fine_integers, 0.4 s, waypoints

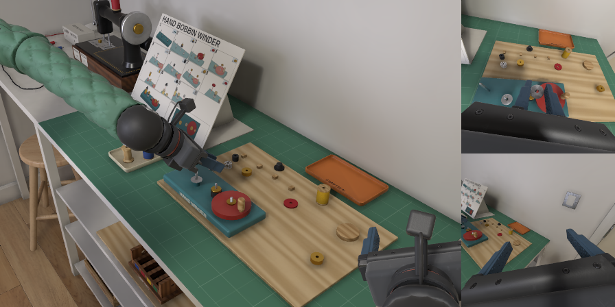R 626 -396 300, 89 42 -17, 45 -78 43, 110. L 711 93 129, 74 -20 -64, -25 -97 0, 27. Camera 129 -547 716, 59 60 -54, 71 -70 1
62623,-39574,30028,21618,10279,20227,11000,71102,9320,12920,27283,-3473,12722,2675

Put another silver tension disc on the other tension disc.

62684,-39611,29983,21611,10283,20215,11000,71325,15378,10168,27497,-2985,12773,1558
